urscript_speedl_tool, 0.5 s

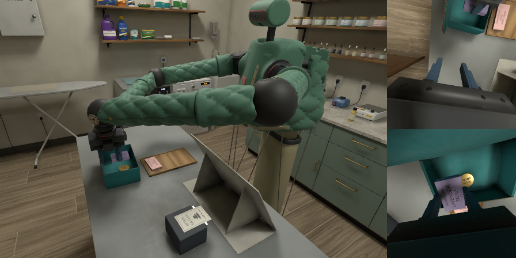R -340 579 886, 1 100 0, -44 0 90, 51. L -301 465 689, -10 97 22, 91 0 42, 43. Base. Camera 715, 1 44 90, 100 -3 0

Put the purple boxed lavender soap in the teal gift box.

speedl(in_tool([0.027, -0.007, 0.019, 0.00, 0.00, 0.02]), a=5) # right
rq_move(159) # right
speedl(in_tool([0.002, 0.002, -0.001, 0.00, 0.00, 0.00]), a=5) # left
rq_move(156) # left
set_base([0.000, 0.000, 0.000])
